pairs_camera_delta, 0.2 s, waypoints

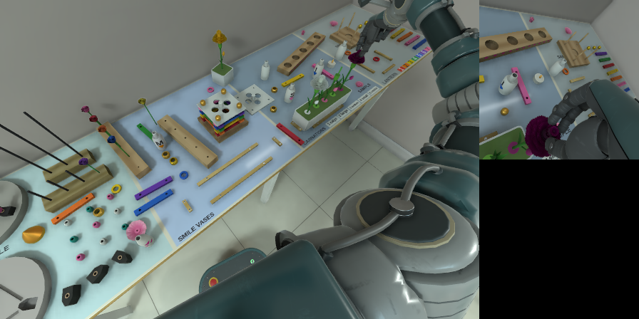R 415 -371 666, 0 50 87, 25 -84 48, 13, tips 15 34 125, 24 63 126, 6 60 125, -10 41 61, -21 40 55. Base. Head -26 60. Camera 619, 0 -49 -87

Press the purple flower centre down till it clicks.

position x=+0 y=+1 z=+1 grip=+1 thumb thumb_x=+0 thumb_y=-1 thumb_z=+0 index index_x=+0 index_y=+1 index_z=+0 middle middle_x=+0 middle_y=+1 middle_z=+0 ring ring_x=+0 ring_y=+0 ring_z=+0 little little_x=+1 little_y=+0 little_z=+0 | base forward=+0 left=+0 turn_left=+0.0
